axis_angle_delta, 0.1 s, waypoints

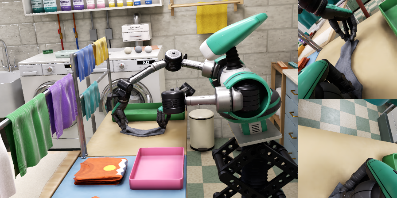R 616 -113 32, -27 22 -94, 74 -57 -35, 0, tips 13 40 126, 17 52 126, 3 50 126, -13 47 122, -28 49 109. L 408 -116 26, 17 5 -98, -95 -27 -17, 0, tips 15 -39 125, 22 -52 126, 4 -50 125, -12 -47 121, -28 -49 110. Base. Camera 369 1550 675, 6 -96 -29, -100 -4 -8

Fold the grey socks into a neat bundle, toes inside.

right position: 0.0 0.4 0.8; rotation: -0.53 0.18 -0.83 0.2; thumb: 0.4 2.7 -1.1; index: 0.2 -1.5 -0.6; middle: 0.2 -0.8 -0.4; ring: 0.0 0.0 0.0; little: 0.0 0.1 0.0
left position: -0.1 -0.1 1.2; rotation: 0.75 -0.47 0.47 0.1; thumb: 0.3 -2.5 -1.0; index: -0.2 1.4 -0.6; middle: 0.0 0.6 -0.3; ring: 0.0 0.0 0.0; little: 0.0 0.0 0.0
base: 0.0 0.0 0.0
